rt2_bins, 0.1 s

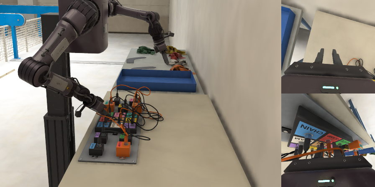R 133 -7 53, 49 49 -72, -71 71 0, 28. L 440 424 251, 37 6 -93, 17 -99 0, 28. Base. Camera 384 -1543 670, -5 95 -31, 100 6 2

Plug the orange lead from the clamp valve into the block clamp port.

0 125 125 134 128 128 128 189 128 128 128 128 128 128 190 128 128 128
